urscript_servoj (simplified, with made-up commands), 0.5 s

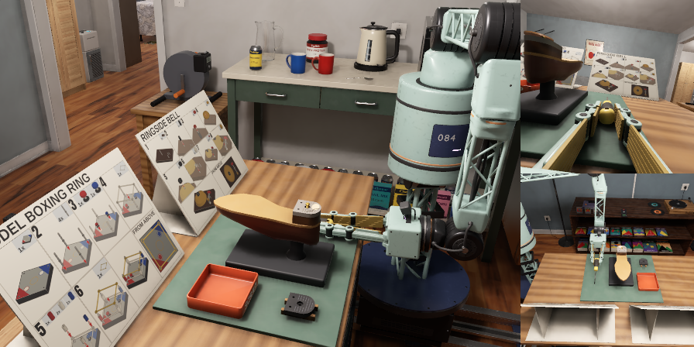R joints 16 78 105 -86 86 3, 552 -502 850, -34 -94 -7, -94 34 0, 32. Torso joints 229. Base. Camera 1602 -733 1505, -90 5 -43, 6 100 1
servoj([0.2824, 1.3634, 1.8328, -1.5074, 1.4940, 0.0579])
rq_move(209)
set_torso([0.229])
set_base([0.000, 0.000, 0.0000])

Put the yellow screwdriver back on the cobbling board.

servoj([0.2824, 1.3636, 1.8335, -1.5075, 1.4910, 0.0509])
rq_move(179)
